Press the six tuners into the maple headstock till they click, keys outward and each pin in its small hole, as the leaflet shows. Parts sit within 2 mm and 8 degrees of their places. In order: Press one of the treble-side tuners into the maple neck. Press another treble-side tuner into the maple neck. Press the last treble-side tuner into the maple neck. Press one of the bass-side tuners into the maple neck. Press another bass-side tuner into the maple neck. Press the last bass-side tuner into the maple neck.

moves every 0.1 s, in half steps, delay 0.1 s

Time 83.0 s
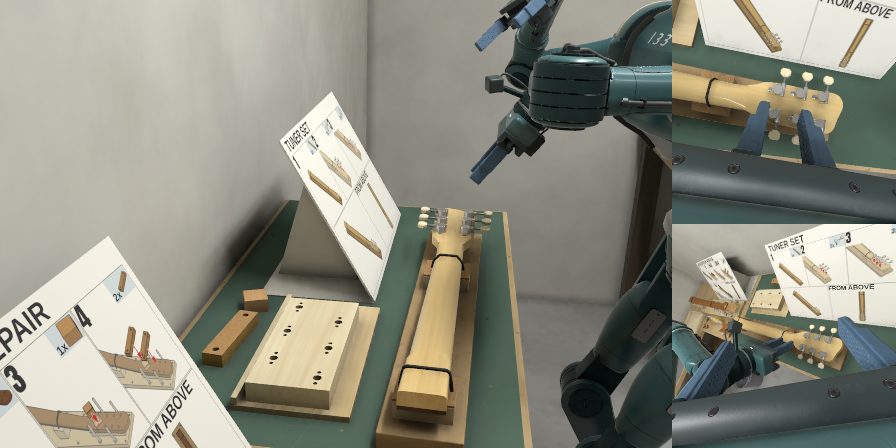C521 R572534581433549445464543583110e610561664 L557585539441580514523499597032e567535460

hold
L500498500
hold
hold
hold
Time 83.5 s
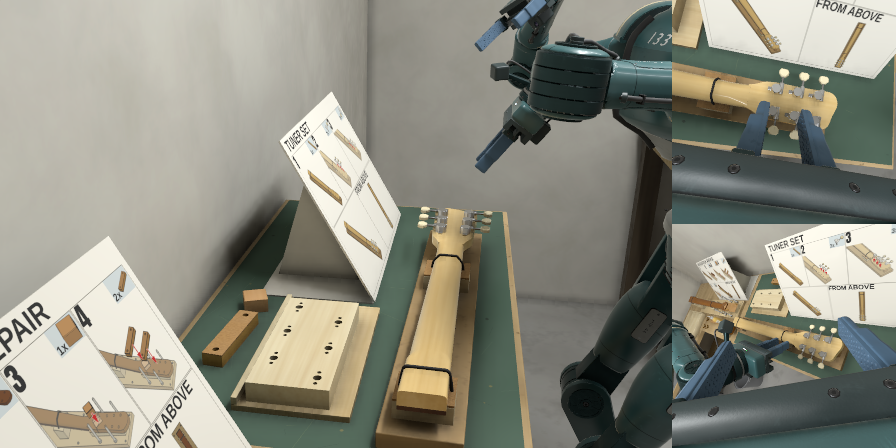C521 R572534581433549445464543583110e610561664 L558583540441580514523499597032e567535461

hold
hold
hold
hold
hold
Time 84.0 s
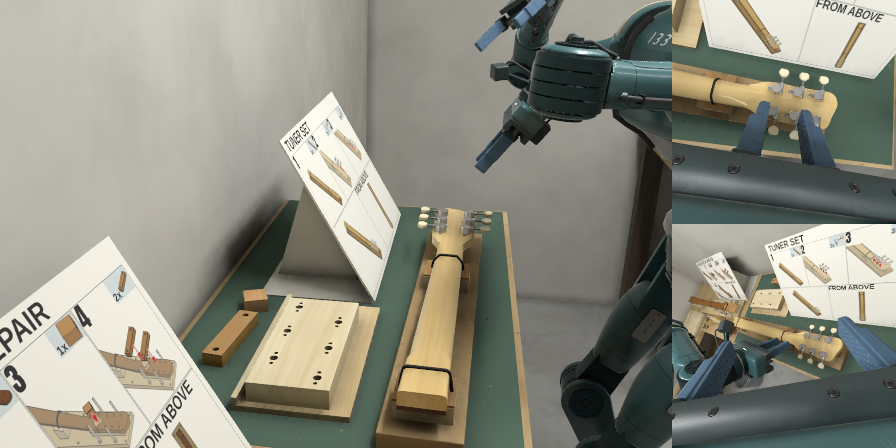C521 R572534581433549445464543583110e610561664 L558583540441580514523499597032e567535461

done
